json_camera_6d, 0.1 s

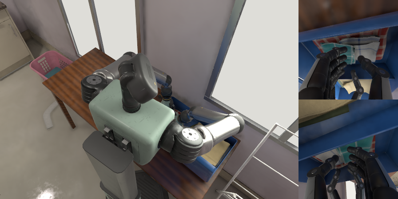R 169 172 1588, -27 30 92, -85 38 -37, 25, tips 0 -34 145, 23 6 145, 0 9 147, -23 4 144. L 133 107 1631, 8 77 64, 85 -39 36, 27, tips 0 34 145, 23 -11 147, 0 -11 146, -23 -10 147. Base. Camera 1452, 0 -60 -80
{"right": {"position": [0.169, 0.172, 1.588], "rotation": [0.457, 0.877, -0.150, -0.848, 0.379, -0.371], "gripper": 0.025, "thumb": [0.000, -0.034, 0.145], "index": [0.023, 0.006, 0.145], "middle": [0.000, 0.009, 0.147], "ring": [-0.023, 0.004, 0.144]}, "left": {"position": [0.133, 0.107, 1.631], "rotation": [-0.526, -0.509, 0.682, 0.847, -0.389, 0.363], "gripper": 0.027, "thumb": [0.000, 0.034, 0.145], "index": [0.023, -0.011, 0.147], "middle": [0.000, -0.011, 0.146], "ring": [-0.023, -0.010, 0.147]}, "base": [0.000, 0.000, 0.000]}

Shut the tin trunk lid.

{"right": {"position": [0.170, 0.160, 1.574], "rotation": [0.458, 0.876, -0.151, -0.848, 0.379, -0.372], "gripper": 0.026, "thumb": [0.000, -0.034, 0.144], "index": [0.023, 0.007, 0.146], "middle": [0.000, 0.009, 0.147], "ring": [-0.023, 0.005, 0.145]}, "left": {"position": [0.134, 0.096, 1.617], "rotation": [-0.527, -0.508, 0.682, 0.846, -0.389, 0.364], "gripper": 0.028, "thumb": [0.000, 0.034, 0.145], "index": [0.023, -0.011, 0.146], "middle": [0.000, -0.011, 0.147], "ring": [-0.023, -0.009, 0.147]}, "base": [0.000, 0.000, 0.000]}
